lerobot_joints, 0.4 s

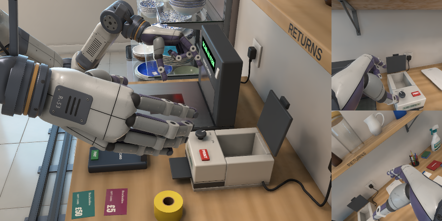R joints 32 65 13 135 -118 86 -70, 485 -311 1333, 63 64 -43, 69 -72 -6, 96, tips 15 -12 123, 21 106 124, 4 106 125, -13 107 122, -28 104 102. L joints 33 24 -15 121 35 -74 49, 588 109 1163, 32 -61 -73, -94 -9 -33, 56, tips 15 1 125, 15 -95 126, 6 -44 74, -10 -40 66, -21 -39 59. Torso joints 776. Camera 460 -711 1577, 9 83 -55, 99 -10 1
{"right_j1.pos": 32.2, "right_j2.pos": 64.9, "right_j3.pos": 13.1, "right_j4.pos": 135.3, "right_j5.pos": -117.9, "right_j6.pos": 85.5, "right_j7.pos": -69.8, "right_grip.pos": 100, "right_thumb_x.pos": 14.9, "right_thumb_y.pos": -12.0, "right_thumb_z.pos": 123.1, "right_index_x.pos": 21.1, "right_index_y.pos": 105.6, "right_index_z.pos": 124.2, "right_middle_x.pos": 3.9, "right_middle_y.pos": 106.3, "right_middle_z.pos": 125.3, "right_ring_x.pos": -12.6, "right_ring_y.pos": 106.7, "right_ring_z.pos": 121.6, "right_little_x.pos": -28.1, "right_little_y.pos": 104.4, "right_little_z.pos": 102.2, "left_j1.pos": 32.9, "left_j2.pos": 23.8, "left_j3.pos": -15.1, "left_j4.pos": 120.9, "left_j5.pos": 35.2, "left_j6.pos": -73.6, "left_j7.pos": 48.8, "left_grip.pos": 58, "left_thumb_x.pos": 15.1, "left_thumb_y.pos": 1.3, "left_thumb_z.pos": 124.8, "left_index_x.pos": 15.2, "left_index_y.pos": -94.8, "left_index_z.pos": 125.7, "left_middle_x.pos": 6.4, "left_middle_y.pos": -43.8, "left_middle_z.pos": 74.0, "left_ring_x.pos": -9.7, "left_ring_y.pos": -40.0, "left_ring_z.pos": 65.8, "left_little_x.pos": -21.2, "left_little_y.pos": -39.2, "left_little_z.pos": 59.3, "t1.pos": 775.7}

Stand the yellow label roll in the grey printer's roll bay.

{"right_j1.pos": 32.2, "right_j2.pos": 64.9, "right_j3.pos": 13.2, "right_j4.pos": 135.3, "right_j5.pos": -117.9, "right_j6.pos": 85.5, "right_j7.pos": -69.8, "right_grip.pos": 100, "right_thumb_x.pos": 14.9, "right_thumb_y.pos": -12.0, "right_thumb_z.pos": 123.1, "right_index_x.pos": 21.1, "right_index_y.pos": 105.6, "right_index_z.pos": 124.2, "right_middle_x.pos": 3.9, "right_middle_y.pos": 106.3, "right_middle_z.pos": 125.3, "right_ring_x.pos": -12.6, "right_ring_y.pos": 106.7, "right_ring_z.pos": 121.6, "right_little_x.pos": -28.1, "right_little_y.pos": 104.3, "right_little_z.pos": 102.2, "left_j1.pos": 34.3, "left_j2.pos": 17.9, "left_j3.pos": -30.2, "left_j4.pos": 119.9, "left_j5.pos": 23.3, "left_j6.pos": -71.6, "left_j7.pos": 43.5, "left_grip.pos": 58, "left_thumb_x.pos": 15.2, "left_thumb_y.pos": 1.7, "left_thumb_z.pos": 124.8, "left_index_x.pos": 15.3, "left_index_y.pos": -95.2, "left_index_z.pos": 125.8, "left_middle_x.pos": 6.5, "left_middle_y.pos": -43.9, "left_middle_z.pos": 74.0, "left_ring_x.pos": -9.8, "left_ring_y.pos": -40.0, "left_ring_z.pos": 65.8, "left_little_x.pos": -20.4, "left_little_y.pos": -39.2, "left_little_z.pos": 59.4, "t1.pos": 775.7}
